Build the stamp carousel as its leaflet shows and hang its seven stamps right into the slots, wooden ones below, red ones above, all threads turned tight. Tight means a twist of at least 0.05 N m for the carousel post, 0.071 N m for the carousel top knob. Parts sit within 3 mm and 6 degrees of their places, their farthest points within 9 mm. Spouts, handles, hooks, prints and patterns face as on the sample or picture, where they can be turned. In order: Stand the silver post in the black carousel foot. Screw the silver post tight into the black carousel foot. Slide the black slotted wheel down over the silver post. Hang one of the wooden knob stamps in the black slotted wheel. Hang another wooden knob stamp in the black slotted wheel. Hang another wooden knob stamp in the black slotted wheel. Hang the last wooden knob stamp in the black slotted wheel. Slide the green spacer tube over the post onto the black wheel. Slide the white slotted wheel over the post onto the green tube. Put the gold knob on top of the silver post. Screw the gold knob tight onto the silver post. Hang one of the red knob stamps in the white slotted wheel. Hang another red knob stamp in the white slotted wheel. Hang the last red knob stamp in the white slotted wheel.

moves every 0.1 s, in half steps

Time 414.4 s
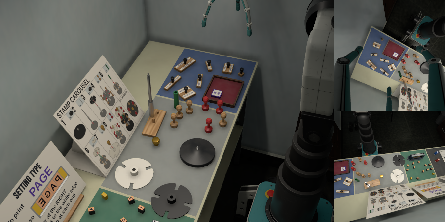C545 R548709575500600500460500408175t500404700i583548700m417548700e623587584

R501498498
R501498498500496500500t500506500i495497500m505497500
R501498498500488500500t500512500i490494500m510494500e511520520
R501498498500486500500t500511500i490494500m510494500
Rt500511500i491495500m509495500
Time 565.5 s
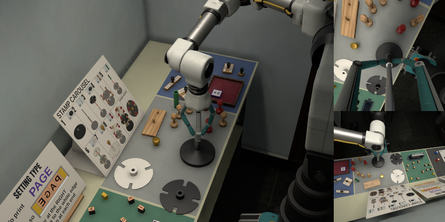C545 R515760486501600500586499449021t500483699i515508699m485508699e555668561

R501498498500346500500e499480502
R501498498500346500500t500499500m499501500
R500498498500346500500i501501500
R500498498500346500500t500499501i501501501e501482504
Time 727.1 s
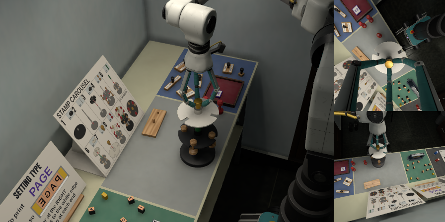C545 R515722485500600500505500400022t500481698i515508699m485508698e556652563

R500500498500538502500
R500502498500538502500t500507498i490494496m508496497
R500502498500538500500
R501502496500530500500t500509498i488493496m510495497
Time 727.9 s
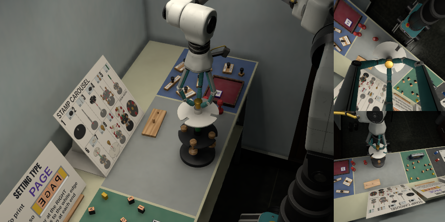C545 R514722485500600500478500403022t500482698i515507699m486508698e557651563

hold
R501500496500508500500
R501500496500516500500
R501500496500522500500
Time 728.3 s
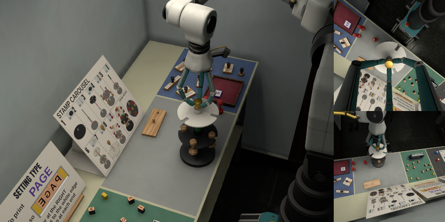C545 R514722485500600500474500403022t500482698i515508699m486508698e557651563

R501500498500524500500
hold
Ri486491495
hold
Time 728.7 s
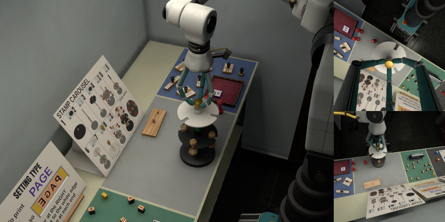C545 R514722485500600500464500407022t500482698i515508699m486508698e557651563

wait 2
Rt500505499i493495498m506497498
Rt500501500i500500501m500500501
Rt500499500i501501500m499500500
R501502496500496500500t500499500m499501500
R501500496500484500500i500500499
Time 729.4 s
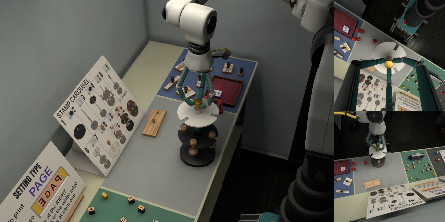C545 R514723485500600500464500407025t500480699i517509699m484509699e557651563

R501498496500466500500
R501496498502434500500
R500496498502402500500e505502505
R500496498502376500500t500500499
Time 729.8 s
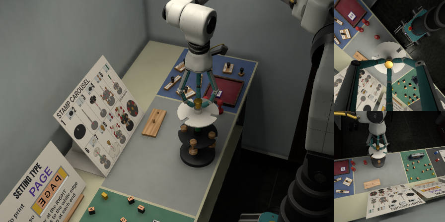C545 R515723485500600500492500400026t500479699i517509699m484509699e557652563

R500496498500360500500
R501496498500350500500
R501496498500348500500e504504501
R501496498502346500500
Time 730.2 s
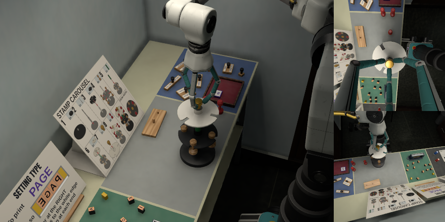C545 R514722486500600500572500430026t500479698i517509699m484509699e557653563

R501498496502346500500t500501501
R501498496502346500500
R501498496500346500500t500501500
R500498498500346500500i499498500e507504504
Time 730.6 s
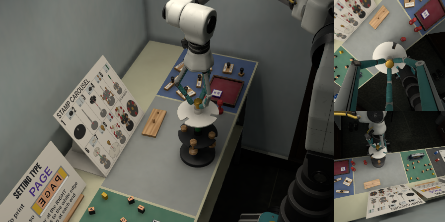C545 R515722485500600500600500506026t500481698i518510699m484509699e556654563

R500498498500346500500
R500498498502346500500
R501498498502346500500
R501498498502346500500i498498499
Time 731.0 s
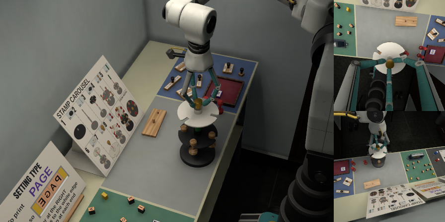C545 R514722485500600501563500577026t500481698i518508699m483509699e556654563

R501498498500344500500m501499499
R501498498500344500500e507506504
R501498496500346500500i498499500m502499499
R501498496502346500500
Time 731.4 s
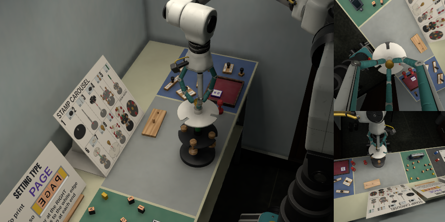C545 R514722486500600500495500600025t500481698i517508699m482508698e556655563

R501498496502346500500
R499498496502346500500
R500498498501346498500i499500499m503500499e505502505
R500498498501346498500m504500499
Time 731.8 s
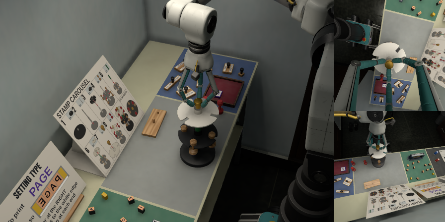C545 R514722485499600501423499564025t500481698i516507699m482508698e556656563

R501498498501346498500
R501498496500350500500i500501500m504500500
R501498498500360500500
R501498498500384500500t500501500
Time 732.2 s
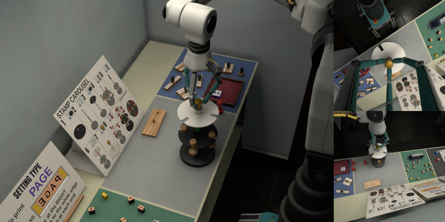C545 R514722485499600500402500480025t500480698i516508698m484509698e556657563

R501498498502414500500i501500500
R501500496502448500500
Rm502499499
hold
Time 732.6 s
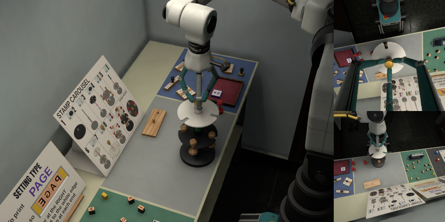C545 R514722485499600501412500453025t500480698i517508698m485509698e556657562

Rm502498499
Rt500502500
hold
Rt500498501i499501501m498501501
Rt500500501i499501500m500500501
R501498498500506500500t500501500
R501498498500528500500i499499500m502499500e507494504
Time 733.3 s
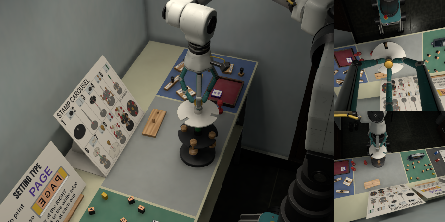C545 R514722485500600501411500453025t500480699i516509699m484510699e556658562

R501498498500556500500t500502499i499499500
R501498498498592500500
R501498498498622500500
R501498498498640500500t500501500m502498499
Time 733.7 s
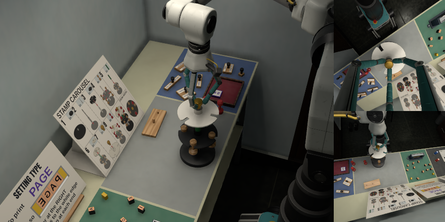C545 R514722485500600500400500491025t500480699i516509699m484510699e556657563

R501498498500648500500e505494503
R501498496500652500500i499500500
R501498496500654502500
R501498496500654502500
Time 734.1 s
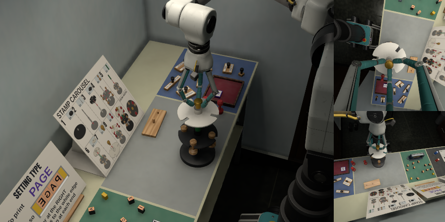C545 R514722485500600501432499573025t500481699i515509699m484510699e556656563

R501498496500654502500
R501498496500654500500e505496505
R501498496498654500500
R501498496499654502500
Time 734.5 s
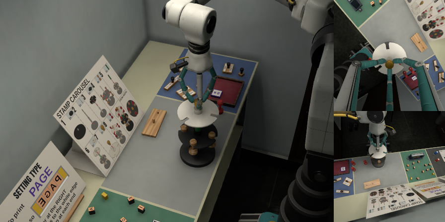C545 R514722485500600500508500600025t500481699i516510699m484511699e556655563

R501498498500656502500m502498500
R501498498500656500500e507492504
R499498496500654500500
R499498496500654500500
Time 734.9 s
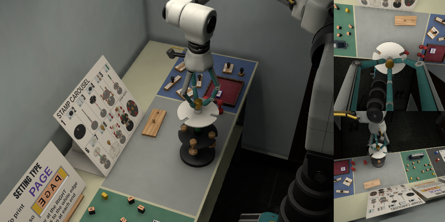C545 R514722485500600500573500569025t500481699i517510699m484510699e556654563

R501498496500654502500
R501498498500654502500
R501498498500654502500e507494504
R500498498498654500500
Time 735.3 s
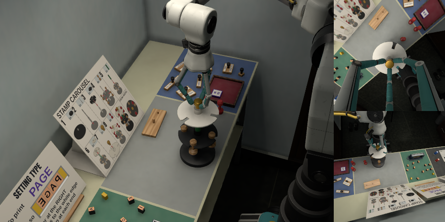C545 R515722485500600501599501483025t500481699i517509699m485510699e556654563

R499498496498654500500
R499498496498654500500
R501498496500652500500e505492503
R501498498500636500500
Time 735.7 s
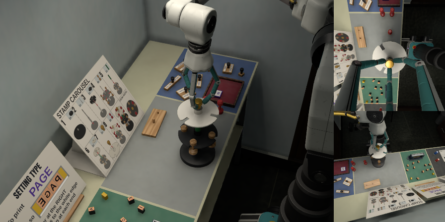C545 R514722485500600500563500422025t500481699i517509699m485509699e557653563

R501498498500614500500
R501498498500576500500t500501500
hold
hold
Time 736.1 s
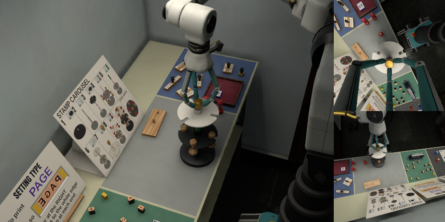C545 R514722485500600500517500401025t500480699i517509699m485509699e557652563

hold
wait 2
R501498496500502500500t500503499i496498499m503498499
Rt500507498i491495497m508495497
R501500498500504500500t500508498i490494497m509495497
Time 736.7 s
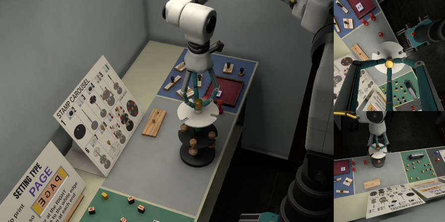C545 R514722485500600500515500401023t500481699i516509699m486508699e557652563

R501500498500508500500t500509498i490494497m509495497
R501500498500518500500
R501500498500526500500
R501502496500534500500
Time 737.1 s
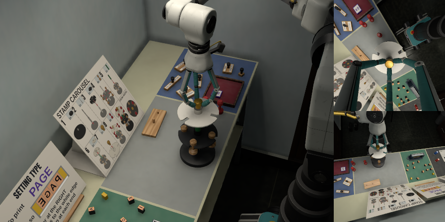C545 R514722485500600500509500400022t500482699i516508699m486508699e557652563

R501502496500538500500t500509497i488493496m510494496
R501502496500538500500t500511496i487492495m512493495
R501502496500536500500t500512496i485491495m514492495
R501502498500530500500
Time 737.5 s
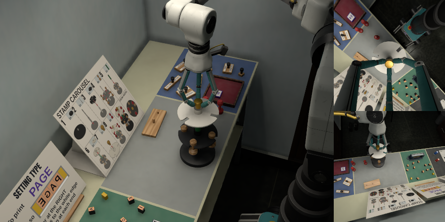C545 R514723485500600500490500401021t500482699i516508699m486508698e557652563

R501502498500522500500
R501502498500514500500i486491495
hold
hold
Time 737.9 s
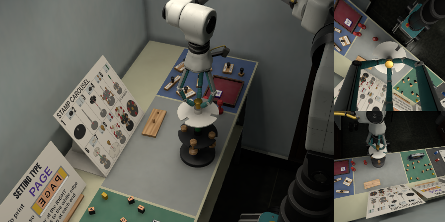C545 R514723486500600500478500403021t500482698i516508699m486508698e557652563

hold
hold
R501502496502508500500
R501502496500516500500
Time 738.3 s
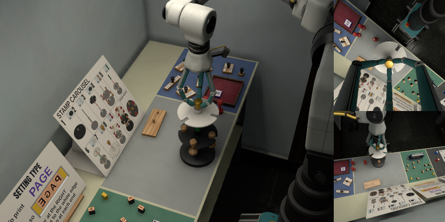C545 R514723486500600500475500403021t500482698i516508699m486508698e557652563

R501502496500522500500
R501502496500522500500
R501502496500518500500e505494503
hold
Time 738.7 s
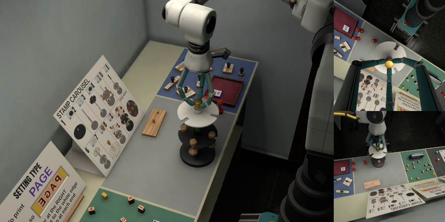C545 R514723485500600500465500406021t500482699i516508699m486508698e557652563

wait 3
Rt500509498i489493497m510495497
R501502496500498500500t500503499i496498499m503498499
Rt500499500i501500500m499500500
R501502498500494500500t500499500i501501500m499501500
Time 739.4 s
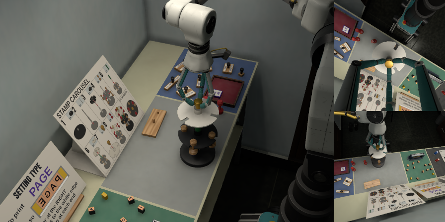C545 R514723485500600500464500407024t500480699i516508699m485508699e557651563

R501500498500472500500t500499500i502501500m499501500
R501498498500444500500
R501496496502406500500
R501496496502378500500
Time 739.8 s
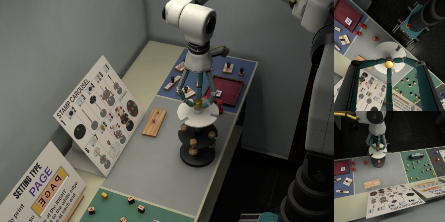C545 R514723485500600500480500402027t500479699i518509699m484509699e557651563

R501496498502360500500
R501496498500352500500e507506504
R501496498500348500500
R501496498500346500500i501501500m498501500
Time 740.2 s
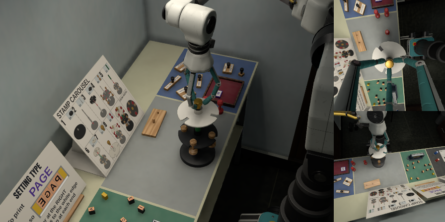C545 R514723485500600500560500420027t500479699i518509699m484509699e556652563

R501498498500346500500
R501498498502346500500
R501498498502346500500m499501500e502506501
R501498496502346500500t500499500
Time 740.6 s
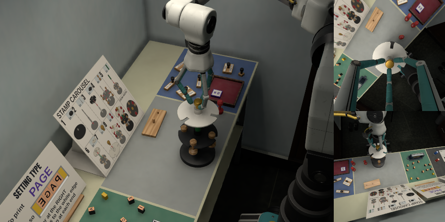C545 R514723485500600500598500480029t500479699i519510699m482510699e556654563

R499498496500346500500i500501500
R501498498500346500500m499501500
R501498498500346500500e507504504
R501498498502348500500
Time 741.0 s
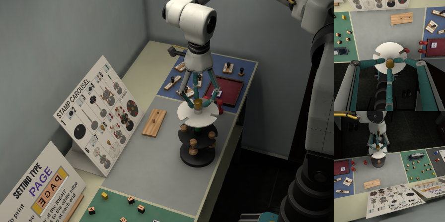C545 R514722485500600500575500567031t500478699i519511699m481511699e556655563

R501498498502364500500
R501498498502386500500
R501498498500424500500
R501498498500458500500
